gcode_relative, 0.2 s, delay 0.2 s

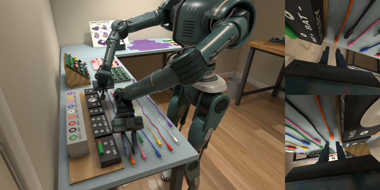R 485 -221 863, -2 -70 -71, 100 -3 0, 22. L 478 307 870, 9 71 -70, -99 2 -12, 22. Base. Camera 609 776 1365, -31 -82 -48, -94 35 0

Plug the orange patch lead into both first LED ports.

T2 G91 G1 X0.0 Y0.5 Z-5.7 A0.1 B2.5 C0.0 S21.6
